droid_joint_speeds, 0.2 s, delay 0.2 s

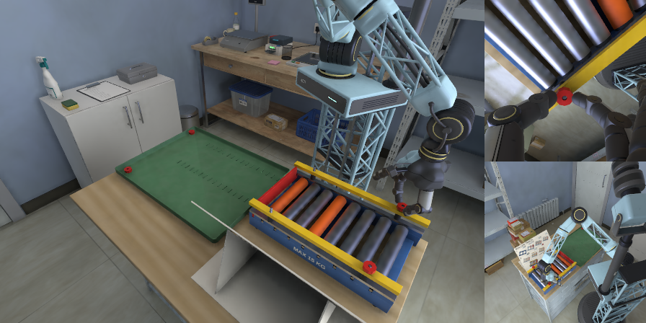R joints -36 52 53 112 -55 51 -133, 212 576 133, -1 -5 -100, -29 -96 6, 22, tips 0 -25 175, 30 112 167, 0 21 177, -30 112 166. Torso joints 626. Base. Camera 860 931 715, -30 -74 -60, -93 38 0

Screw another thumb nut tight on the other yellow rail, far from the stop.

[-0.14, -0.18, -0.29, 0.02, 0.34, -0.29, 1.41, 0.95, 0.000, 0.000, 0.000, 0.000, -0.026, 0.015, 0.000, 0.000, 0.000, 0.000, -0.025, 0.012, 0.000, 0.000, 0.000, 0.00]
